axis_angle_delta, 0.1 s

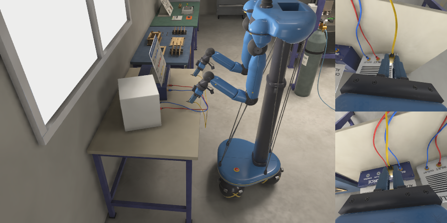R 472 -200 195, 50 0 -87, 1 100 0, 15. L 472 200 196, 50 0 -86, 1 100 0, 15. Base. Camera 351 1819 1269, 15 -80 -58, -99 -15 -4

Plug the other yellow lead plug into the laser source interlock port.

right position: -0.1 0.1 0.1; rotation: -0.93 -0.36 -0.05 0.1; gripper: 0.0
left position: -0.1 0.1 0.0; rotation: -0.96 -0.27 -0.09 0.1; gripper: 0.0
